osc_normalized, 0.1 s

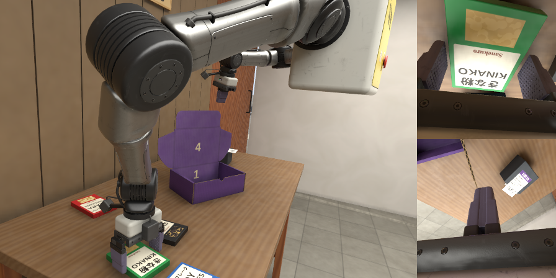R 472 -166 357, 20 -7 -98, 93 -30 21, 0. L 288 431 23, 0 0 -100, -2 -100 0, 94. Base. Camera -136 803 424, 55 -81 -21, -82 -57 8

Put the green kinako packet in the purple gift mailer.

[0.000, 0.000, 0.000, 0.000, 0.000, 0.000, 1.00, 0.000, 0.001, -0.009, 0.000, 0.000, 0.000, -0.99, 0.000, 0.000, 0.000]
